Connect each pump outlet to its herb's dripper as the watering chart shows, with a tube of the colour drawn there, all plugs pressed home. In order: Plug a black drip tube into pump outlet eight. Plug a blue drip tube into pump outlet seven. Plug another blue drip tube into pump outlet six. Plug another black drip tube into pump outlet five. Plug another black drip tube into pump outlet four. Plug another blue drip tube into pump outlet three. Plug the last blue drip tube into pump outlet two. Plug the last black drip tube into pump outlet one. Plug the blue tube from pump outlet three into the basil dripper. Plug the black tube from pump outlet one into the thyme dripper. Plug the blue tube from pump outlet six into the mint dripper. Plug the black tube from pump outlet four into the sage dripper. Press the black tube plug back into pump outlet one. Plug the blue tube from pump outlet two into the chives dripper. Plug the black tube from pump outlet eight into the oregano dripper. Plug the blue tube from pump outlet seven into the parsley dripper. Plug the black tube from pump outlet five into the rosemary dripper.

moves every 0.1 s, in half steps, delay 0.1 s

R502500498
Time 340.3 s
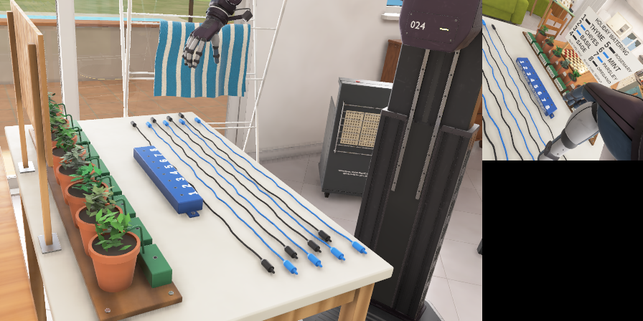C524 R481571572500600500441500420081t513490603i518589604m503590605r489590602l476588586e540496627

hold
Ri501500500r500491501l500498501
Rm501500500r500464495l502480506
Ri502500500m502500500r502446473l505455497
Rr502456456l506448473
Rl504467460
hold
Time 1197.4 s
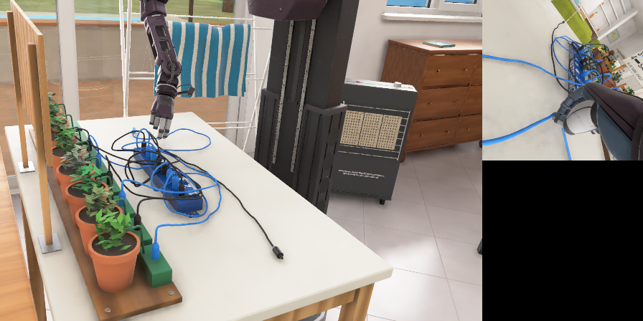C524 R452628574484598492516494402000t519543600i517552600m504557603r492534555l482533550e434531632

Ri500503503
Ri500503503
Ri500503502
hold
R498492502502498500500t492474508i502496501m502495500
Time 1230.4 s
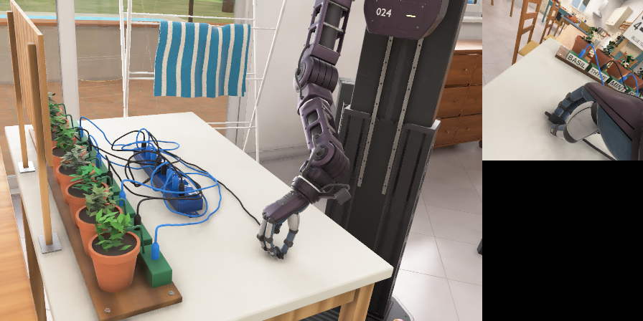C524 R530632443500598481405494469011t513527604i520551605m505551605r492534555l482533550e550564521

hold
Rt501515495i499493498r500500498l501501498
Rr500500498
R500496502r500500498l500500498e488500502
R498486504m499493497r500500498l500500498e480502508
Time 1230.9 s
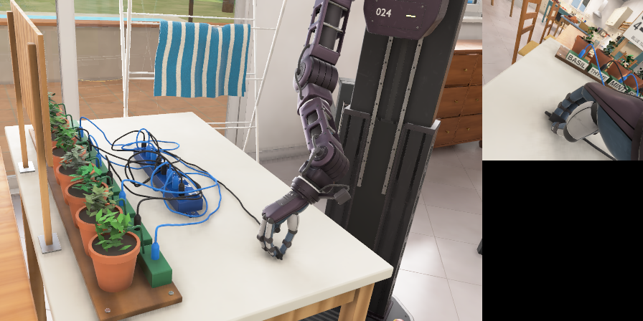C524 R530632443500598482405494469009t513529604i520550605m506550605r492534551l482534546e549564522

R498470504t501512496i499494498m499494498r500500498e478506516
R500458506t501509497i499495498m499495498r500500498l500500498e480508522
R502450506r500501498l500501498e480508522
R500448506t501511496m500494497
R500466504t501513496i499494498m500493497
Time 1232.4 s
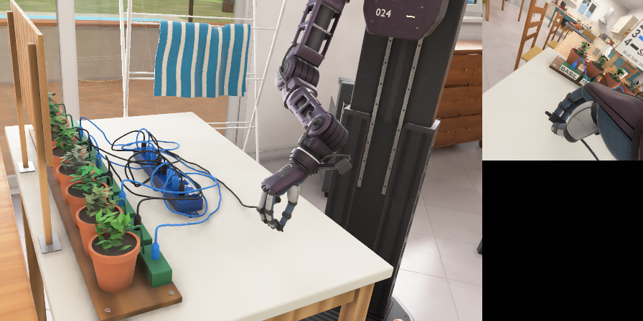C524 R528618448500599484409493460010t512528604i520551605m505550605r492536547l482535542e540566531

R488474532510462506500
R488476528510460506500t501512496i499494498m500494497
R486478524508458504500t501514496i499493498m500493497
R484480522508458504500t501512496i499494498m500494497
R482482520508460504500t501510497i500495498m500495498e442472526
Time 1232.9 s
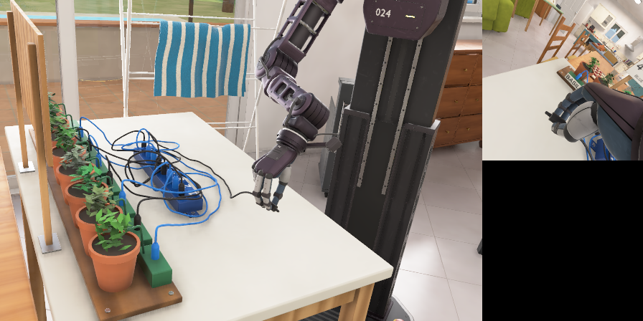C524 R525612455499600491428493431009t512529604i519550605m505550605r492536547l482535542e528565541

R484482518508460504500t501512496i499494498m500494497
R484484518506460504500t501510497i499495499m500495498
R484484518506458504500i499496499
R486484520504458504500t501511496i499495498
R486484520504460506500t500510497i500495498
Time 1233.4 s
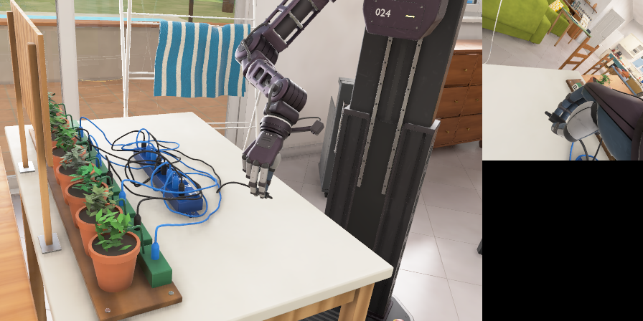C524 R520608460497600496457495410010t512528604i519550605m505550605r492536547l482535542e515558548

R488484520504460506500t500508497i500496498
R488486522504458506500
R490486522502458504500t501509497
R490488524500460506500t501512497i499495499m500494498
R492488526500460506500t501513496i499494498m500493497
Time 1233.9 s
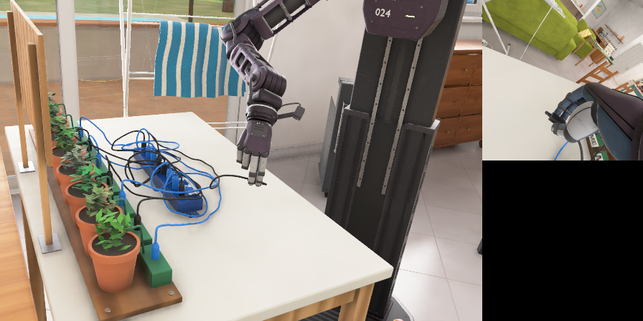C524 R517605466493600497491496400010t512528604i520550604m505550605r492536547l482535542e505549553

R494488528500460508500t501511497i499495499m500494498
R494488530498460508500t501510497
R496488534498460508500t500509497m499495497
R498488538498460508500
R498490542496460510500
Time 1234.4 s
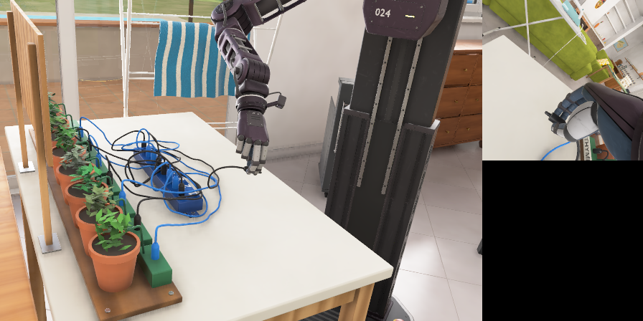C524 R514602474487599492530496405010t512528604i520550605m505550605r492536547l482535542e496538561

R498490546496460512500t501509497i500496498m500495498
R496490552496460512500t501510497
R492490560496462514500t501512496i499495498
R481488572496462514500t501513495m499493497
R471486582496462514500t502515495i499494498
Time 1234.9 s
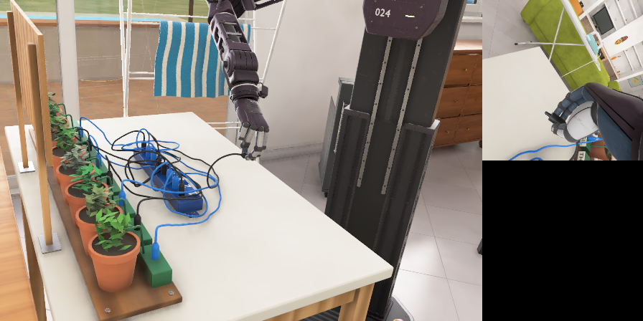C524 R513599486481597483558497418010t512528604i520550604m506550605r492536547l482535542e492529568

R467486576492468516500
R478492552486480518500i499493498
R488496536478486520500t501511496i499494498
R490498532472486520500t501509498i499496499m500495498
R490496532470486522500
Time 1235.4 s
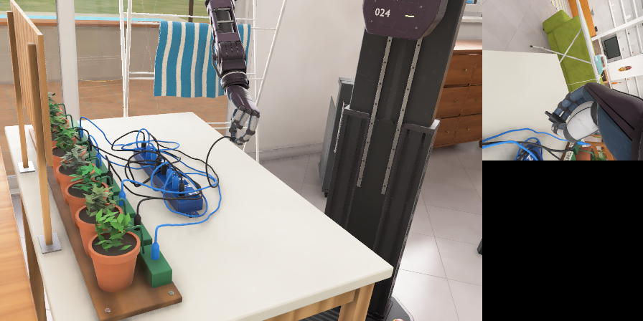C524 R505597501471588464575498434010t512528604i520550605m505550605r492536547l482535542e491517583

R490496532470486522500
R490496534470486522500
R488496534470486524500e514496538
R488498534470486524500t500508497
R490500534470486524500t500507498
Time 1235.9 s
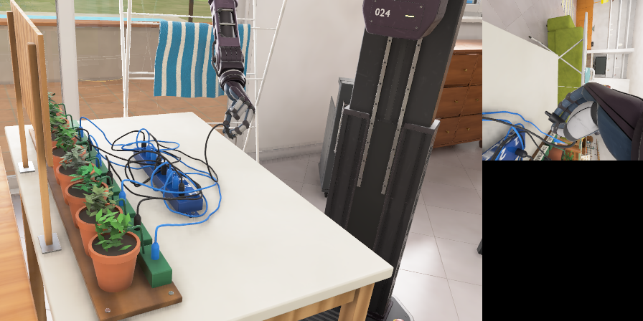C524 R502595508462571441582497443010t513528605i520550605m505550605r492536547l482535542e493515590

R486498530470488522500t500506498i500497499m500496498
R488498528472488520500t500507498r499500501
R490498524476490518500t500508497
R492500520480492516500t501509497i499496499
R494500514486494510500t501510497m499495498
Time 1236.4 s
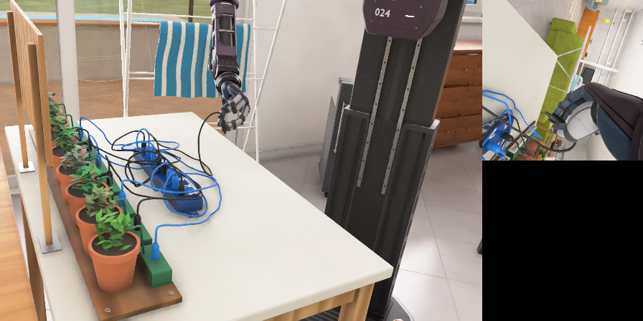C524 R498594515458547422588499452010t512528604i520550605m506550605r491536547l482535542e495515594

Ri499495499m499494498r500500499
hold
Rt501510497i499495498
Rm500495498
hold
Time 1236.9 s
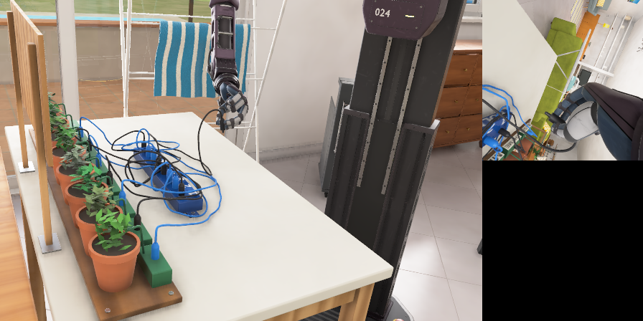C524 R498594516459542419589500454010t512528604i519550605m505550605r491536547l482535542e495516594

hold
hold
B494495496
B482485489
B470476481
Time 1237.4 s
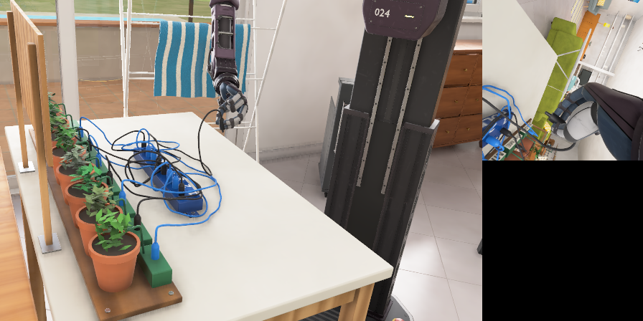C524 R497594520458543420588500453010t512528604i519550605m505550605r491536547l482535542e495516600

B463470477
B461469476
B466472479
R504500490500500502500 B475480484
R504500488 B488490491
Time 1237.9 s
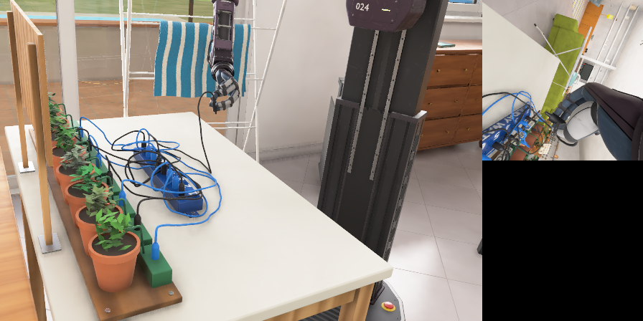C524 R491594554452542423585500447010t512528604i519550605m505550605r491536547l482535542e495516628

B499493492
B503486484
B504474472
R494502510 B505463460
B505455452
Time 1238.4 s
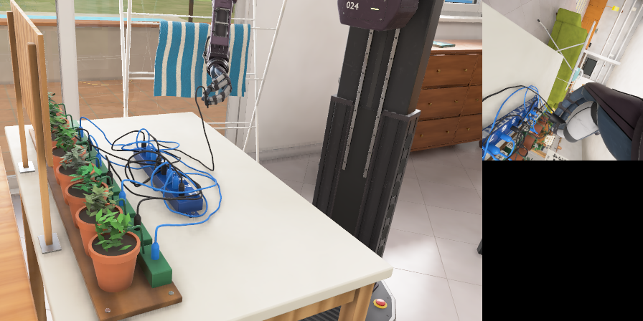C524 R483594565446542427580501441010t512528604i519550605m505550605r491536547l482535542e493516641

B505452448
B505454450
B505458454
B504466462
B503476473
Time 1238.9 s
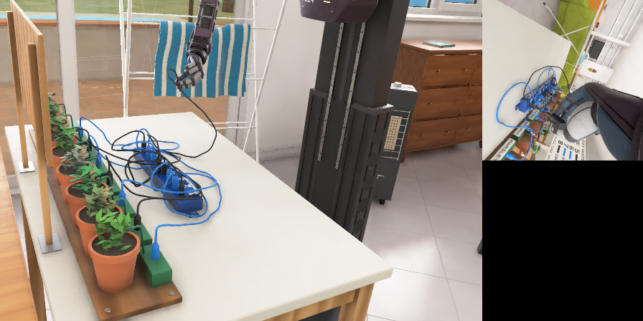C524 R458594605433542439567500426010t512528604i519550605m505550605r491536547l482535542e483516678

B501488487
B505496499
B517497506
B532495511
B545492514
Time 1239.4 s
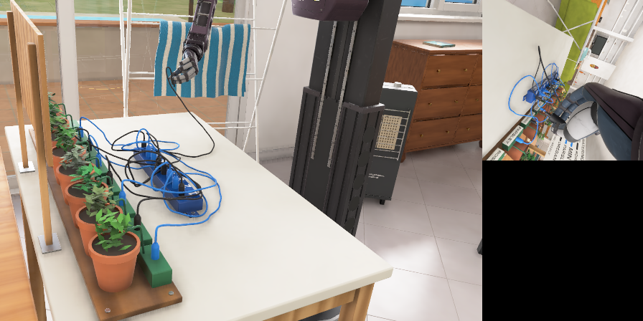C524 R454593606432541440566500425010t512528604i519550605m505550605r491536547l482535542e480516681

B553490517
B555490517
B552491516
B544492514
B533494511
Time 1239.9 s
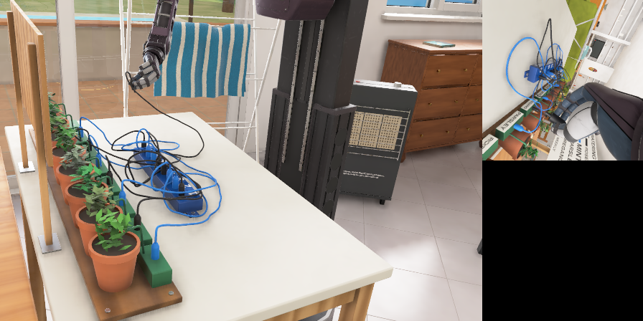C524 R425594582436542436571500430010t512528604i519550605m505550605r491536547l482535542e446516658

B518496506
hold
hold
hold
hold
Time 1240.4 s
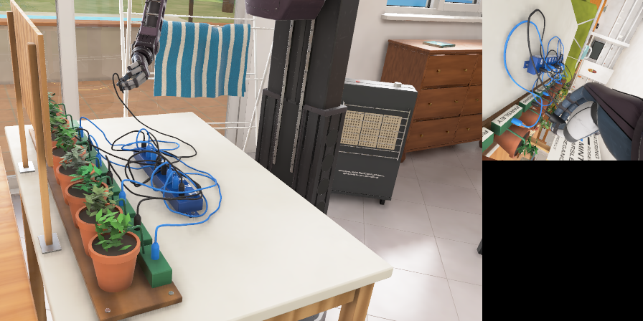C524 R422594580437542435572500431010t512528604i519550605m505550605r491536547l482535542e442516655

hold
hold
hold
hold
hold
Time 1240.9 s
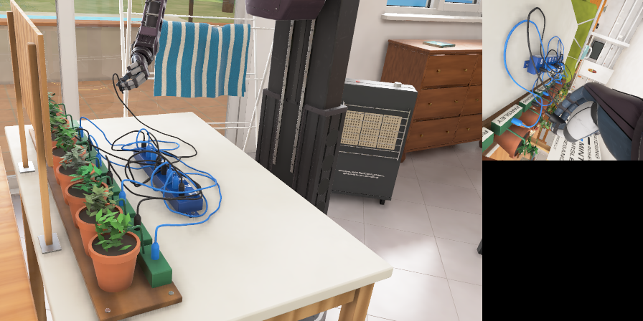C524 R422594579437542435572500431010t512528604i519550605m505550605r491536547l482535542e442516655

hold
hold
hold
R502506498e500508500
R502520498e500522500
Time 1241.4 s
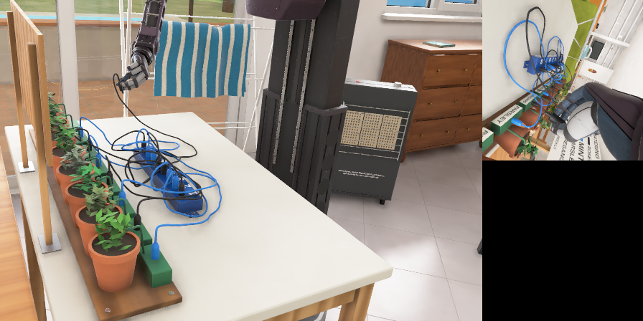C524 R422594579437542435572500430010t512528604i519550605m505550605r491536547l482535542e442516655

R502538498e500538500
R500550498e500550498
R500556498e500554498
R500552498e500552498
R502548498e500548500
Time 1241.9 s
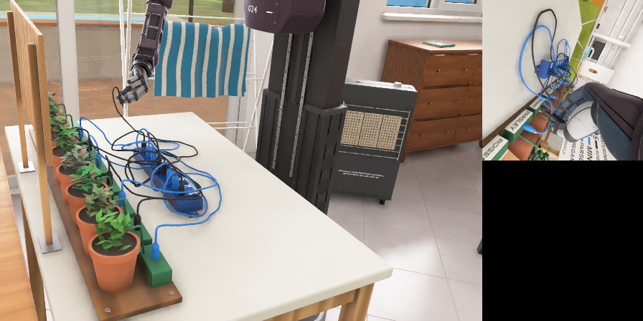C524 R422605579437542435572500430010t512528604i519550605m505550605r491536547l482535542e442525654

R502544498e500546500
R502536498e500538502
R502520498t500510497i500496499m500494497e500524504
hold
hold
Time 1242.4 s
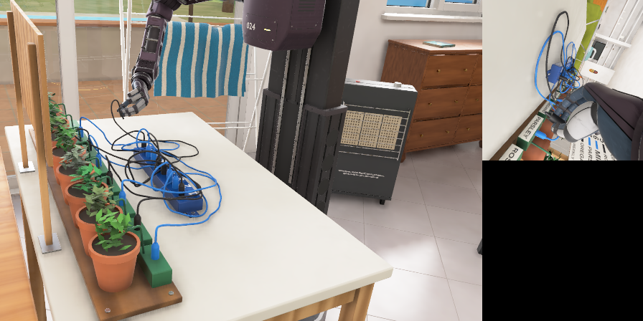C524 R422614579437542435572500430010t512528604i520550605m505550605r491536547l482535542e442535655

hold
hold
hold
R484500496498500502500
R466498494494498506500
R448496490490498510500
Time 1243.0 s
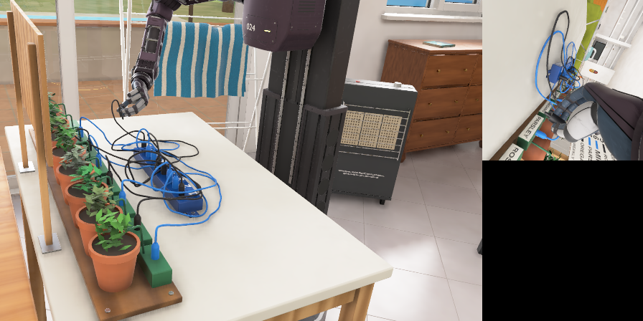C524 R420614579437541434572500431010t512528604i520550605m506550605r491536547l482535542e441537654

R434494485486498512500
R424494483484498514500
R420494483486498516500
R424494483486498514500
R428496481488498512500
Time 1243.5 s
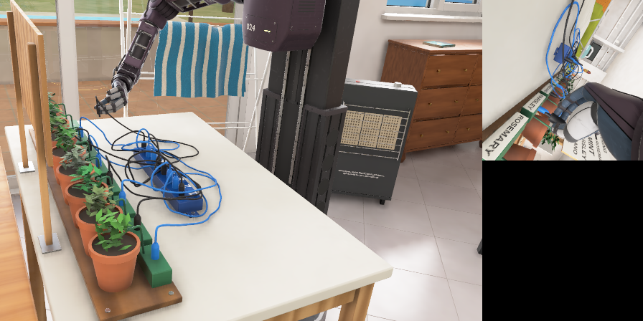C524 R404612576435527429574500432010t512528604i520550605m506550605r491536547l482535542e440543650

R440498482
R452498484
R468498488
R480500492500502502500
R490500496
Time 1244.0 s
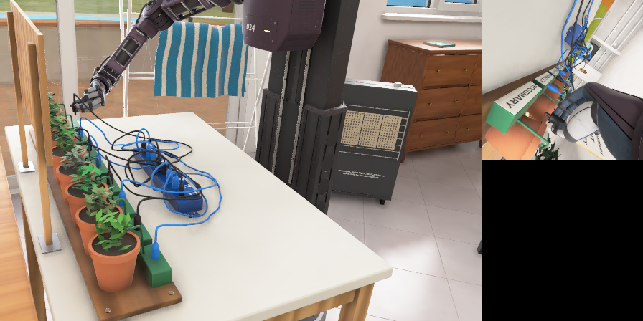C524 R389611572435520427574500433010t512528604i520550605m506550605r491536547l482535542e437550641

hold
hold
Rt501509498i499497499m499495498
hold
R504502498
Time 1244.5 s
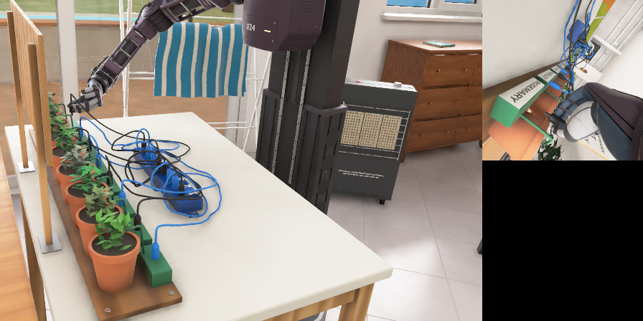C524 R388612572434519427574500433010t512527605i520550605m505550605r491536547l482535542e437551641

R504510498498500500500
R504516498496500500500t501508498m500496498
R504518498t501506498i500498499
R502518498m500497498r500500501l500500501
R502516498i500499500m500497499l501499502
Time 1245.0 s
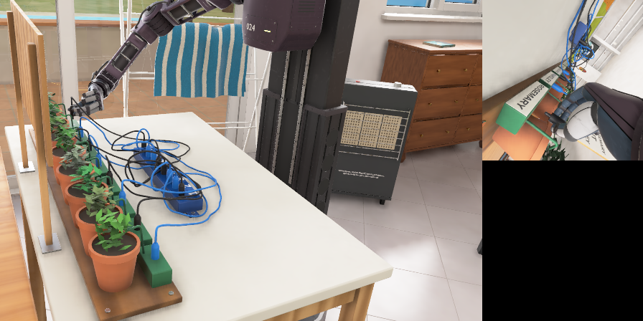C524 R389615572434518427574499433010t512527605i520550605m505550604r491536547l481535543e438554638

R502512500t501508498i500498500r500500502
R502508500t501510497i499496499m500495498r500500501
R502504498t501510497i499495498r500500499l500500499
R502502498m499494497l500501499
Rm499494498
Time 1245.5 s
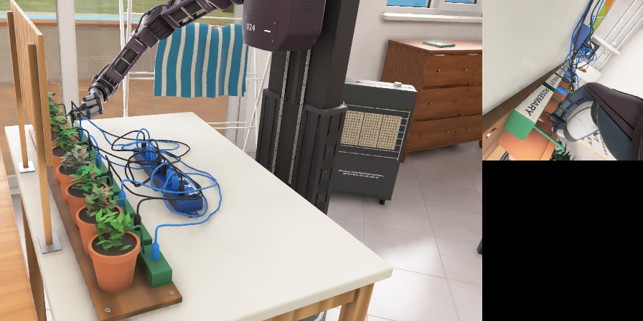C524 R389617572434518427574499433010t513528604i520550605m506550605r491536548l482534544e438556637

hold
hold
R502500500
R502502502
R502506502
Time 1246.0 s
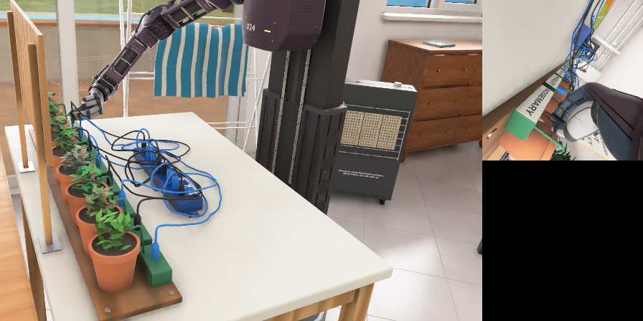C524 R389618572434518427574499433010t513528604i520550605m505550605r491536547l482535543e438556637

R502506500
R502506498
R502504498
R502504498
R502506498
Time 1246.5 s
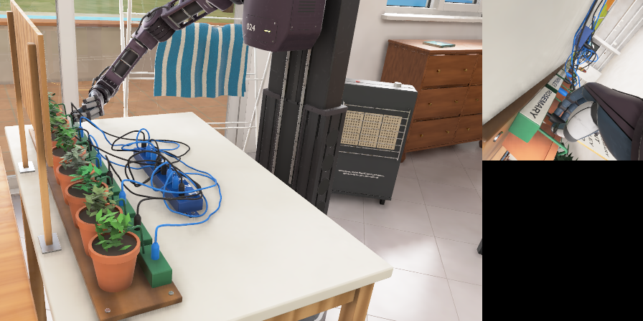C524 R389619572434518427574499433010t513528604i520550605m505549605r491536547l482535543e439558636

R502506498t500512496m500494497
R502506498t501513496i499494499m500493497
R500506498t502515495i499494498m500492496
hold
Rt503513496m500493497
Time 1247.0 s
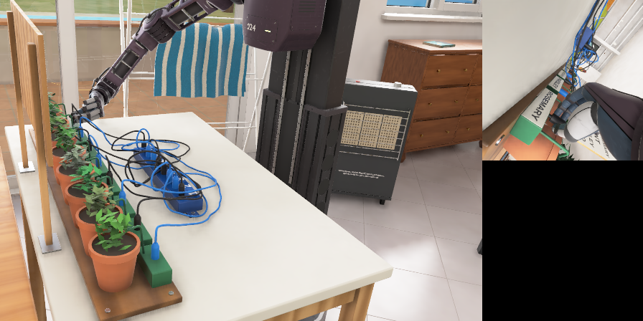C524 R389620572434517427574499433009t511528604i519549605m505549605r491536547l482535543e439559635

Rt503512496i500495498
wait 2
Rt503513496i499495499
R500504498
R500506498t503514495
R500506498t503513496
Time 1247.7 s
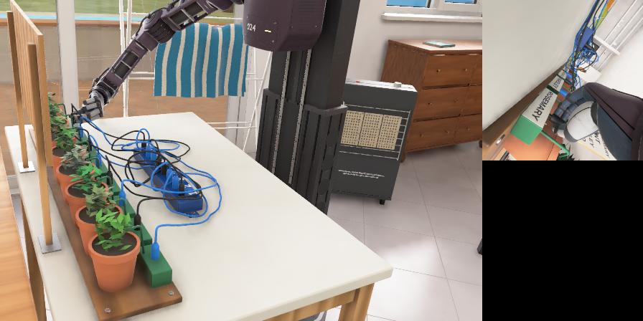C524 R389620572434517427574499433009t511528604i519549605m505550605r491536547l482535543e439559635

R502506498t503512497
Rt503511497i500495498m500494497
R500506498t503510497i500496498
Rt503508498i500497499m500495498
Rt503507498i500498499m500496498
